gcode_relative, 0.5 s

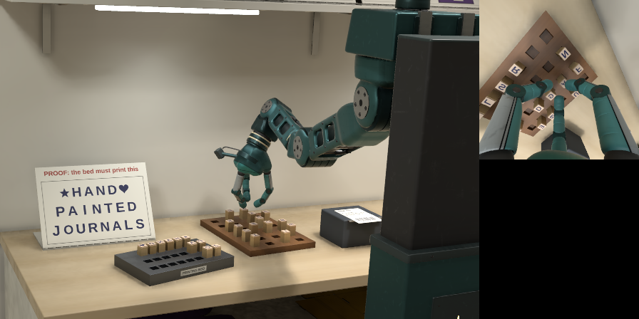R 671 -17 83, 21 -7 -98, 33 -93 14, 25, tips 0 -21 153, 18 10 153, -18 10 153. Base. Camera -1148 892 649, 88 -42 -22, -42 -90 5

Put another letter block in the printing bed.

G91 G1 X-3.6 Y-31.4 Z-1.1 A5.3 B4.7 C-52.1 S24.9
